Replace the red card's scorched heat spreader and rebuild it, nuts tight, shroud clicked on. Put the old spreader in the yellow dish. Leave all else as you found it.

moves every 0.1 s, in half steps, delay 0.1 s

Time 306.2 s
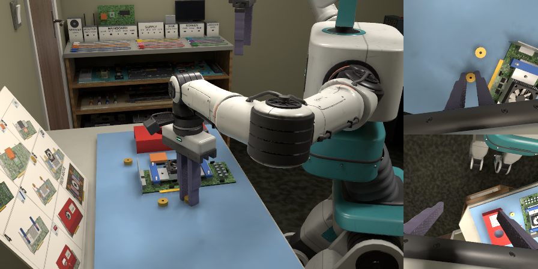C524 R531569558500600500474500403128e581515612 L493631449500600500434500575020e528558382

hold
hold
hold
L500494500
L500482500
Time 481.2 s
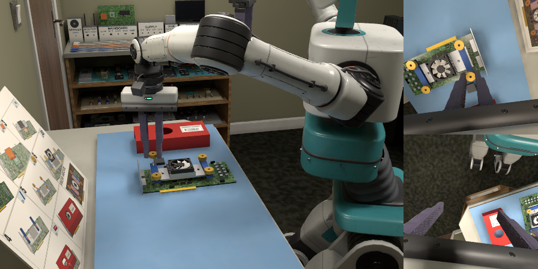C524 R531569558500600500474500403128e581515612 L470621481500600500400500500020e508536419

L499516498
L500512500
L500508500501508502500
L500504500500546500500
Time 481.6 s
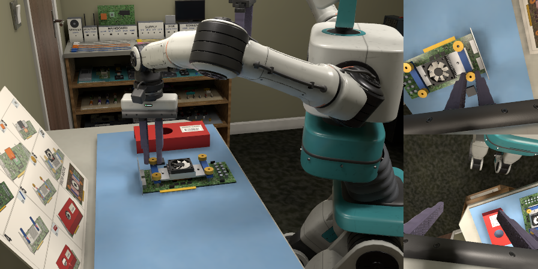C524 R531569558500600500474500403128e581515612 L470623481500600500400500501020e508537419

L500504500500588500500
L500504500500606500500
L498504501500610500500e496514495
L498504501500612500500
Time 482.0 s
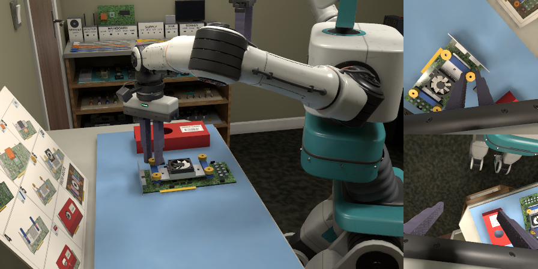C524 R531569558500600500474500403128e581515612 L470624481500600500421500561020e507541418

L498504501500612500500
L496504501500612500500
L497504503500612500500e497512497
L497504503502610499500
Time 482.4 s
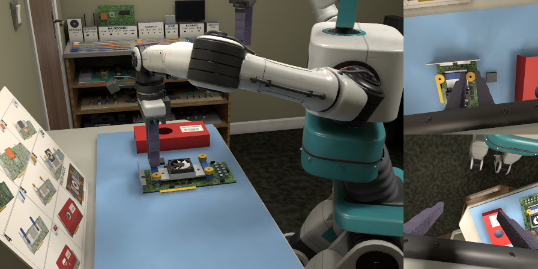C524 R531569558500600500474500403128e581515612 L470624481500600499493501600020e506544417

L495504504502610499500
L496504506502612499500
L498504505502612499500e497510499
L498504505503612501500
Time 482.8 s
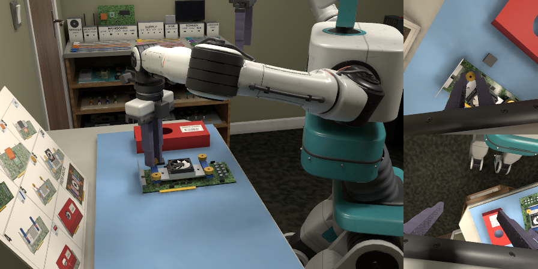C524 R531569558500600500474500403128e581515612 L470624481500600499570500572020e505546416

L500504504503612501500
L500504504502612499500
L500504504500612500500
L502504506502610499500e498508501
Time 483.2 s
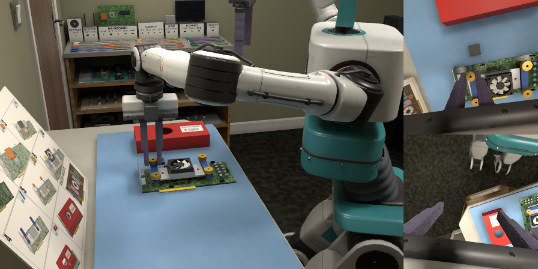C524 R531569558500600500474500403128e581515612 L469624481500600499600500496020e505549415

L502504506502610499500
L502504506500612500500
L504504505499612498500
L504504505499612498500e498506501
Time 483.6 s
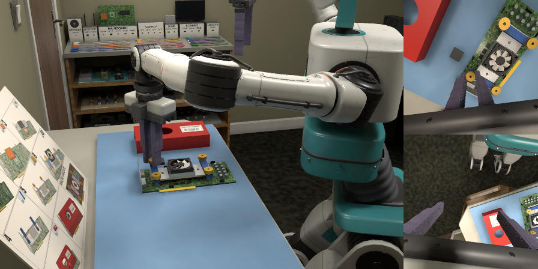C524 R531569558500600500474500403128e581515612 L469624481499600500564500423020e505551415

L505504502499612498500
L505504502499612498500
L505504502499612498500
L504504500499612498500e498508501
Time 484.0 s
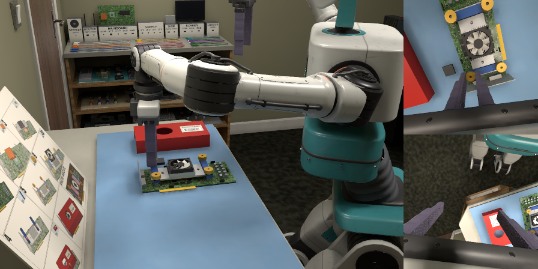C524 R531569558500600500474500403128e581515612 L469624481499600500485500401020e504553415

L506504500499604498500
L506504498499564498500
L504504499499524498500
hold
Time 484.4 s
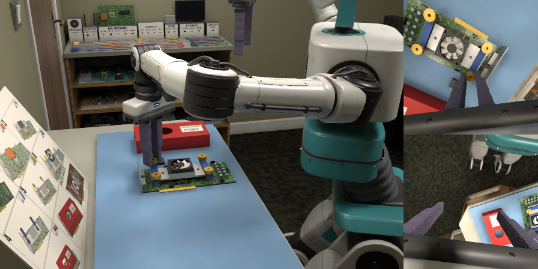C524 R531569558500600500474500403128e581515612 L469624482500600501432500426020e504554415

hold
L504504499497500499512
hold
hold
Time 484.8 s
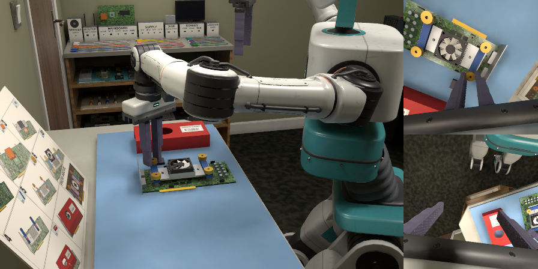C524 R531569558500600500474500403128e581515612 L469624482499600500432500427020e504554415

hold
hold
L502502499500500500500
L500500500500492500500
